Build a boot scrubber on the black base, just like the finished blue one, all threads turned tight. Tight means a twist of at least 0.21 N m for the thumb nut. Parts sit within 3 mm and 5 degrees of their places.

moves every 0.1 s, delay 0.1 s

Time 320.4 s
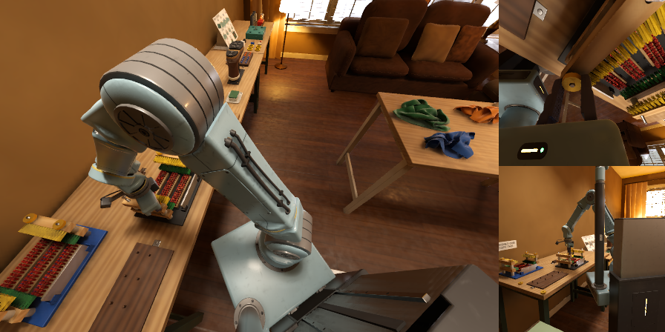C554 R418633309500600500445500583027e476528293

R506501501500556500500
R506501500500549500500
R504501499500538500500
R503501499500525500500
R501501499500511500500
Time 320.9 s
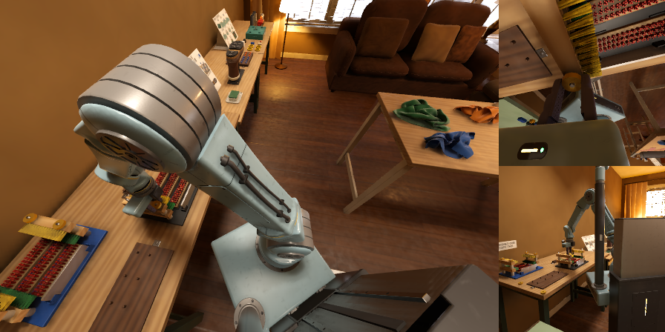C554 R421633309500600500530500595027e475527286

hold
hold
R500501500500499500514
hold
hold
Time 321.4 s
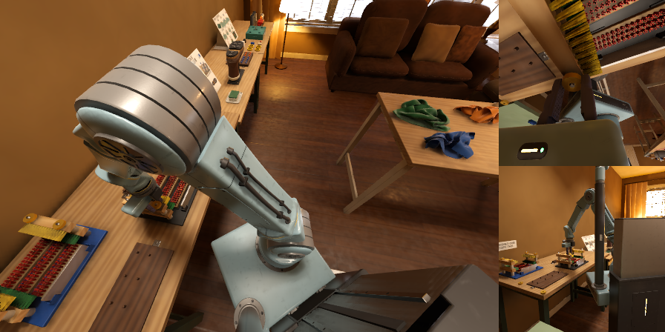C554 R421633309500600500535500594030e476527285

hold
R499500500500497500500
R498499503500484500500
R496499505500468500500
R493499504500454500500
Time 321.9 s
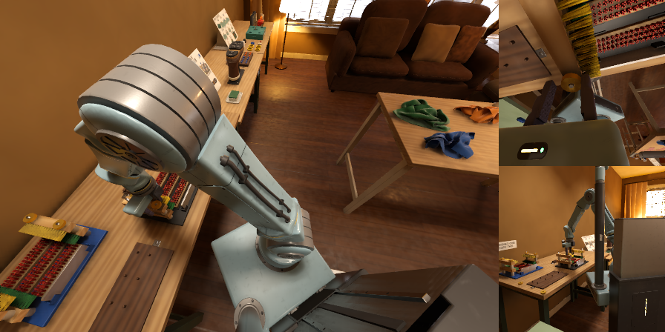C554 R420633310500600500518500598041e476527286

R491500500500445500500
R491500497500443500500
R492500495500443500500
R493500493500442500500
R495500492500441500500
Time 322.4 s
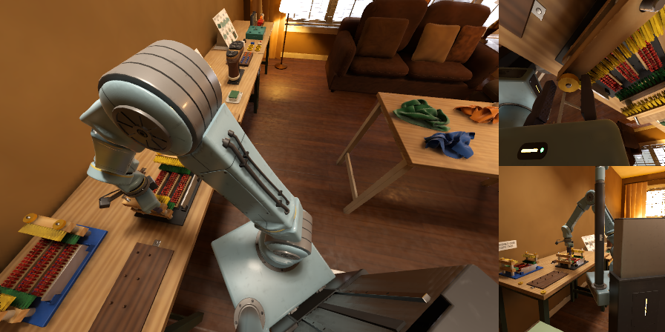C554 R416633310500600500432500573041e475528293

R497500491500442500500
R499500490500442500500
R502500490500442500500
R504500491500442500500
R505500492500443500500
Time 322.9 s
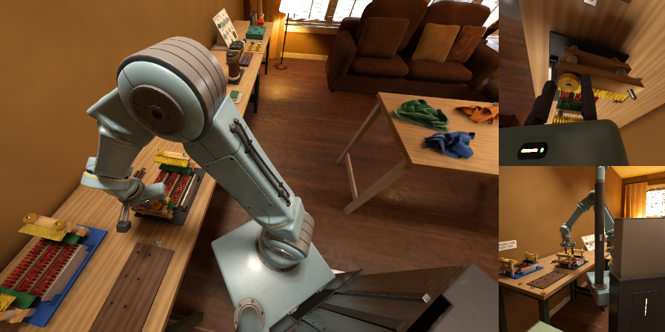C554 R415633304500600500409500459041e476529299

R506500493500443500500
R508500495500442500500
R510500497500442500500e508500516
R510500499500443500500
R509500501500445500500
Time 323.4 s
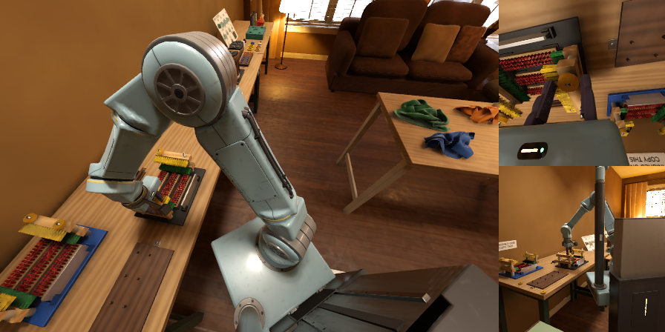C554 R420633301500600501496501400041e480529306

R508500503500446500500
R508501505500447500500
R507501506500447500500
R505500507500447500500
R504500508500448500500
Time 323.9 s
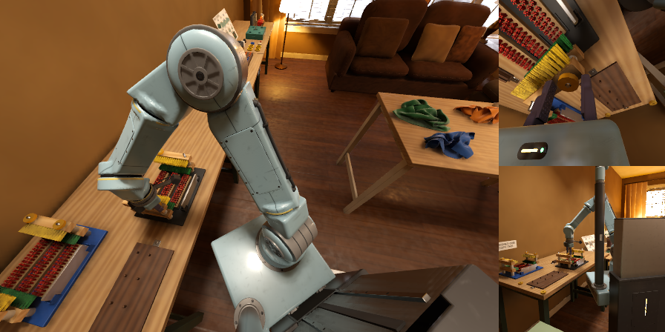C554 R423634303500600501578501438041e484529314

R502500509500447500500
R501500509500450500500
R499500508499456500500
R497500505499466500500
R495501501500483500500
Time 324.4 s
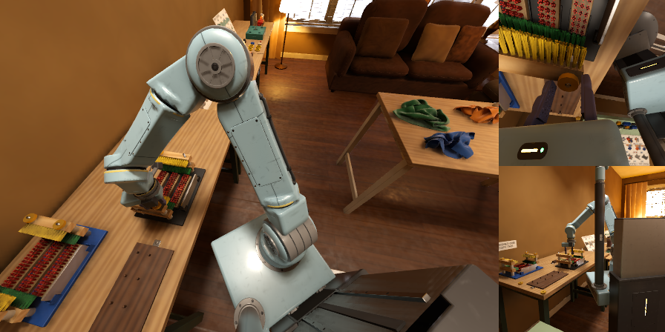C554 R424634308500600500594500533041e487533325

R495501498500496500460
R497500498500500500500
hold
hold
hold
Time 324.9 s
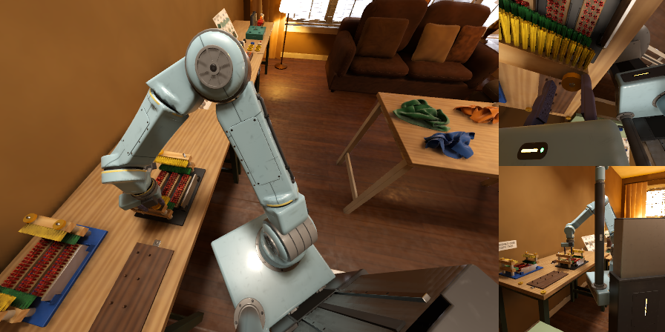C554 R423634308500600501591500542041e486535327

hold
hold
hold
R500500499500506500500
R500500498500521500500
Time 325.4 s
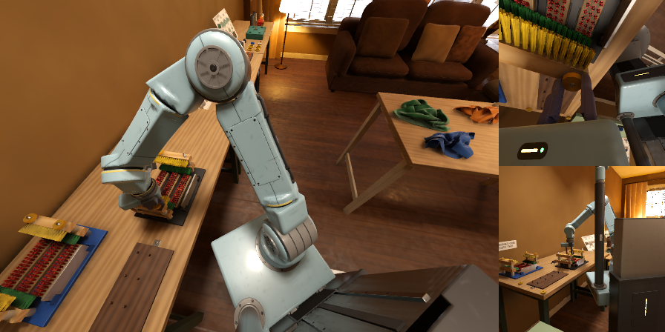C554 R423634308500600501591500541027e486535327

R500500496500535500500e499495490
R500500495500546500500
R499500494500551500500
R498500494500553500500
R497500495500553500500
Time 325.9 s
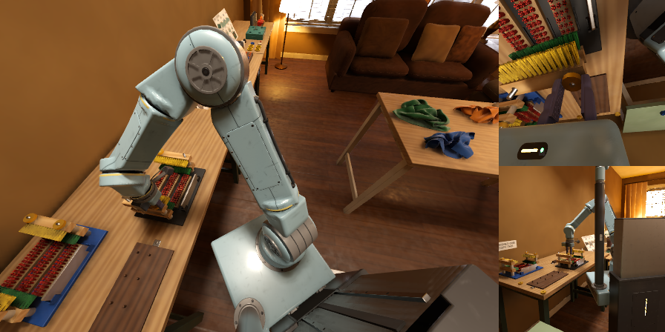C554 R423634306500600501597500475027e484531320

R496500496500554500500
R495500496500555500500
R494500498500555500500
R494500499500555500500
R494500500500555500500
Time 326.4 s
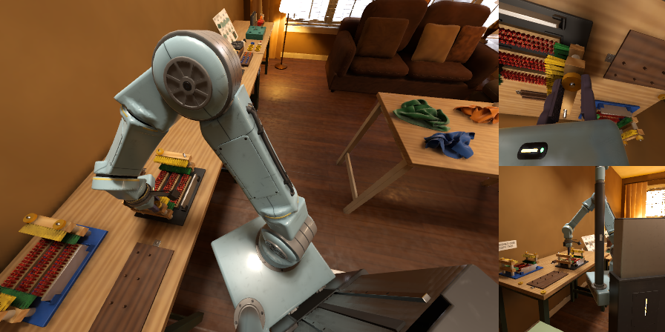C554 R420634303500600501516501401027e481529309

R494500501500555500500
R494500503500557500500
R495500504500558500500e494500490
R496500505500558500500e495501491
R497500506500559500500
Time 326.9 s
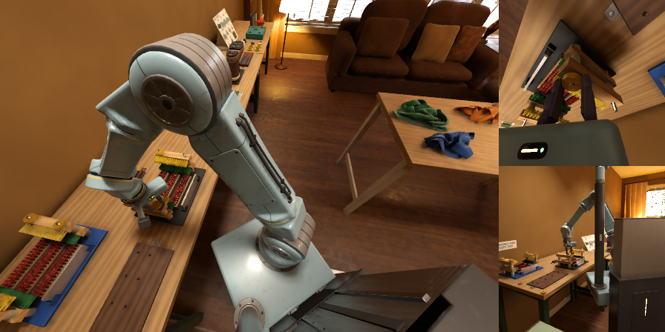C554 R417634304500600501420500440027e478528302

R499500506500557500500
R500500506500557500500
R501500506500558500500
R503500506500558500500
R504500505500558500500
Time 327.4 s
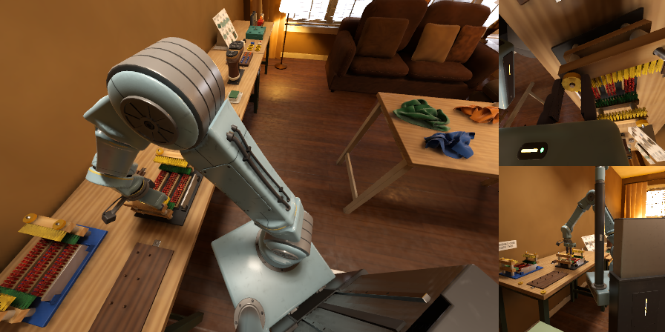C554 R417634308500600501410500544027e476528295

R505500504500559500500
R506500502500558500500
R506500501500557500500
R506500500500553500500
R505500499500544500500
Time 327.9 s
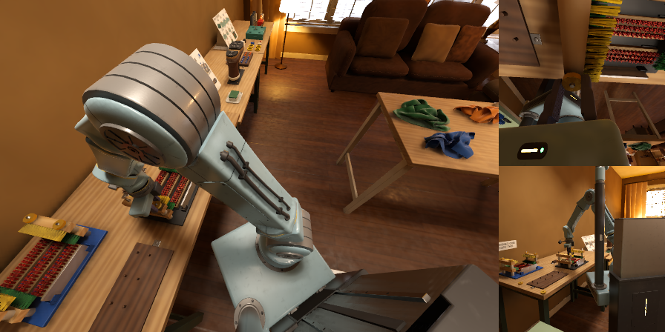C554 R420634310500600500500500600027e475528288

R503500499500528500500
R501500499500512500500
hold
hold
R499500500500500500514
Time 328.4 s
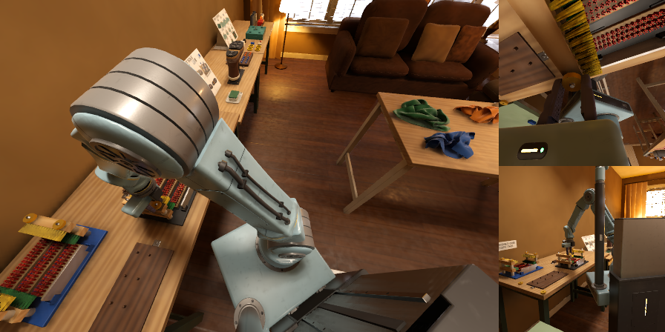C554 R421634309500600500535500594027e475527284

hold
hold
R500500499
R499500500500495500500
R498499503500481500500
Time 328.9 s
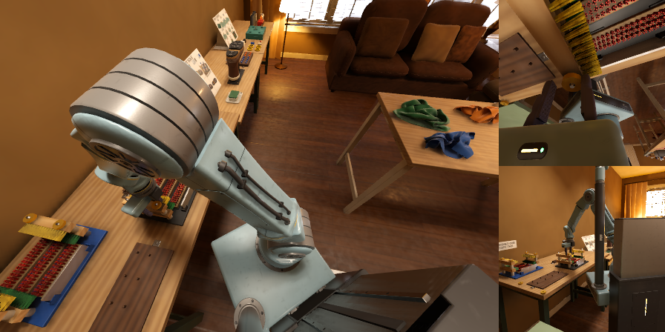C554 R421634309500600500536500593041e475528284

R496499505500466500500
R494499504500453500500
R491500500499445500500
R491500497499443500500
R492500495500442500500
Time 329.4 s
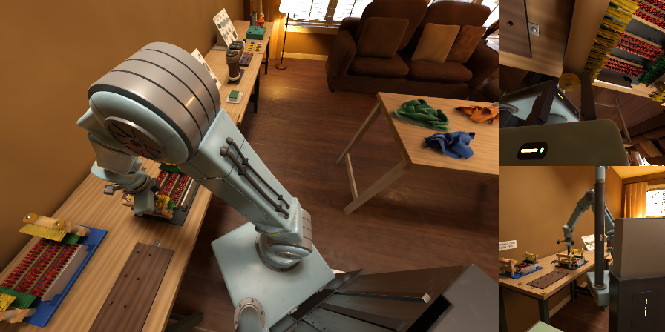C554 R418633311500600500457500590041e475528290

R494500493500442500500
R495500491500442500500
R497500491500442500500
R499500490500442500500
R501500490500442500500
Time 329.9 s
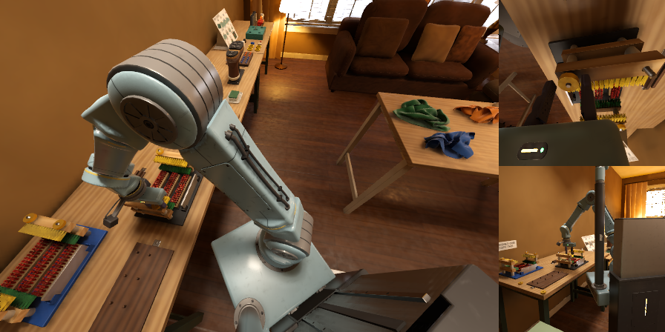C554 R415633306500600501400500502041e475529296

R504500491500441500500
R506500492500442500500
R507500494500442500500
R508500495500442500500
R509500497500442500500
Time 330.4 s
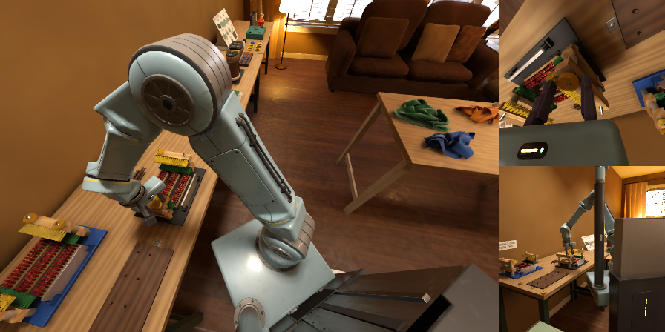C554 R418633302500600501455501411041e478528302

R509500499500443500500
R510500501500445500500e509501518
R509500503500446500500
R508500505500447500500
R506500506500447500500
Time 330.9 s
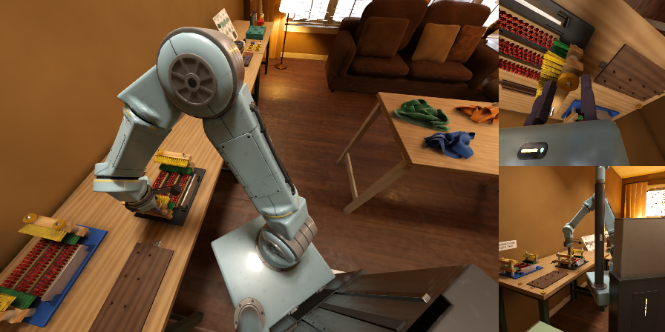C554 R423633302500600501557501418041e483529310

R505500507500448500500
R504501508500447500500
R502501509500447500500
R500500509499451500500
R499500507500456500500
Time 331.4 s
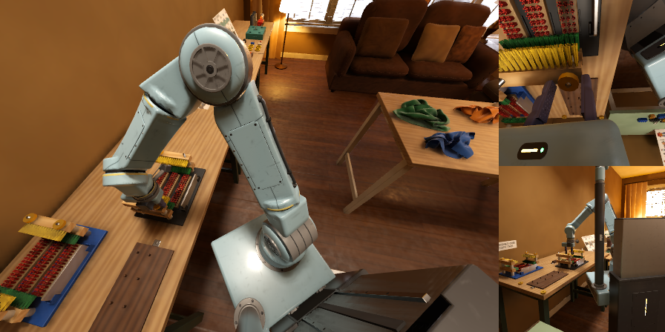C554 R425634307500600501600500504041e486531320

R497500505500468500500
R495500501500485500500
R495501499500496500460
hold
R499500499
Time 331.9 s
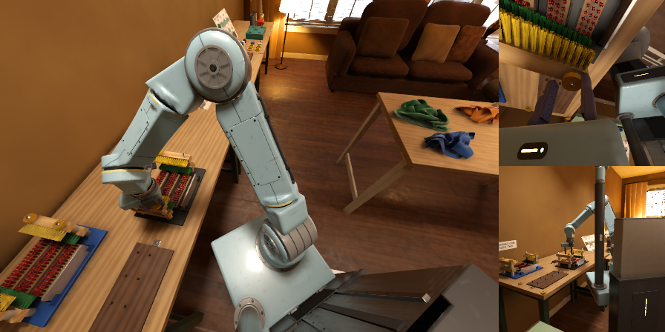C554 R423634308500600501591500542032e486534326

hold
hold
hold
R500500499500507500500
R500500497500523500500
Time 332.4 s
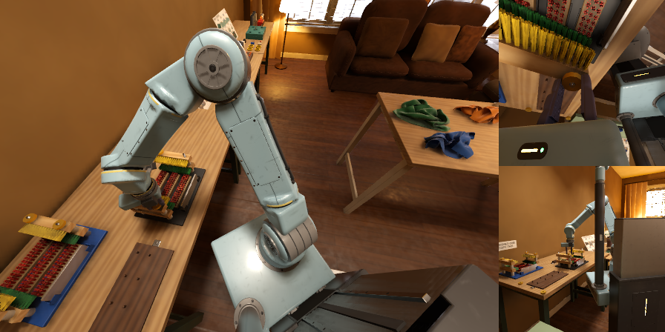C554 R423634308500600501591500541027e485534326

R500500495500537500500
R500500494500547500500
R499500494500552500500
R498500494500553500500
R497500495500553500500
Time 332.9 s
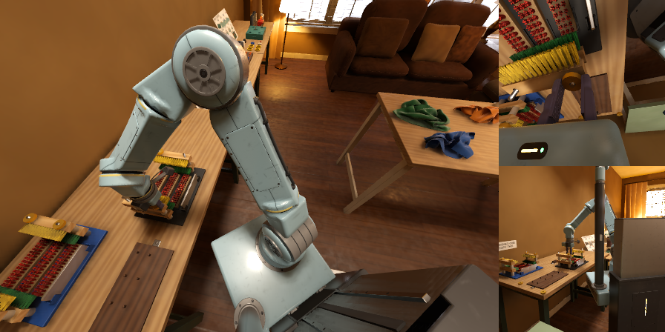C554 R423634305500600501593500463027e484531318

R495500495500554500500
R495500496500555500500
R494500497500556500500
R494500499500556500500e494499488
R494500500500555500500
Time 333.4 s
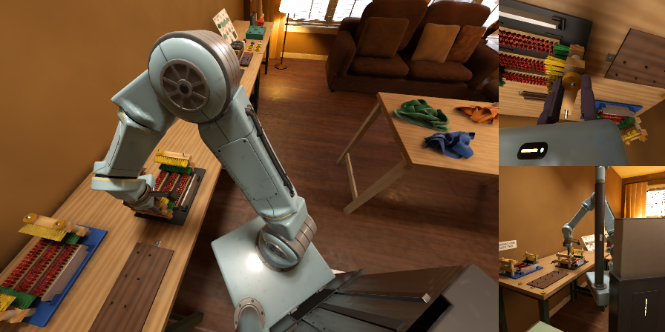C554 R420634303500600501514501401027e481528308

R494500501500555500500
R494500503500556500500
R495500504500557500500
R496500505500558500500
R497500506500559500500
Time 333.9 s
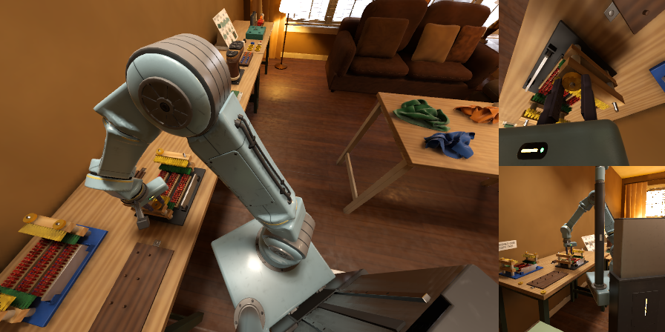C554 R417634304500600501419501441027e478528301

R499500506500558500500
R500500506500558500500
R501500506500558500500
R503500506500559500500
R504500505500558500500
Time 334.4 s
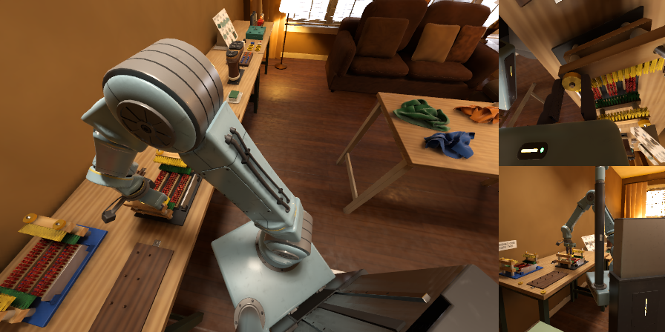C554 R417634308500600500411500546027e476528294

R505500504500558500500
R506500502500558500500e500499489
R506500501500559500500e500498489
R506500500500552500500e500499488
R505500499500544500500
